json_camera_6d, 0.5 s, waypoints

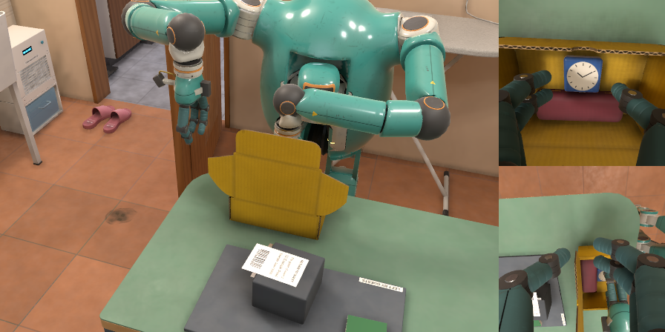R -127 -75 1141, -1 80 60, 31 -57 76, 25, tips 0 -22 145, 12 21 146, -12 21 146. L 84 47 1245, -1 81 59, 95 19 -24, 67, tips 0 43 146, 12 -42 147, -12 -41 147. Base. Camera 844, 1 -81 -59
{"right": {"position": [-0.127, -0.075, 1.141], "rotation": [-0.951, -0.195, 0.240, 0.309, -0.566, 0.764], "gripper": 0.025, "thumb": [0.000, -0.022, 0.145], "index": [0.012, 0.021, 0.146], "middle": [-0.012, 0.021, 0.146]}, "left": {"position": [0.084, 0.047, 1.245], "rotation": [0.312, -0.560, 0.768, 0.950, 0.193, -0.245], "gripper": 0.067, "thumb": [0.000, 0.043, 0.146], "index": [0.012, -0.042, 0.147], "middle": [-0.012, -0.041, 0.147]}, "base": [0.000, 0.000, 0.000]}

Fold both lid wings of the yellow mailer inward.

{"right": {"position": [-0.070, -0.055, 1.116], "rotation": [-0.950, -0.193, 0.246, 0.313, -0.564, 0.764], "gripper": 0.027, "thumb": [0.000, -0.022, 0.145], "index": [0.012, 0.021, 0.147], "middle": [-0.012, 0.021, 0.147]}, "left": {"position": [0.141, -0.026, 1.152], "rotation": [0.793, -0.356, 0.494, 0.609, 0.479, -0.632], "gripper": 0.031, "thumb": [0.000, 0.022, 0.146], "index": [0.012, -0.021, 0.147], "middle": [-0.012, -0.021, 0.147]}, "base": [0.000, 0.000, 0.000]}
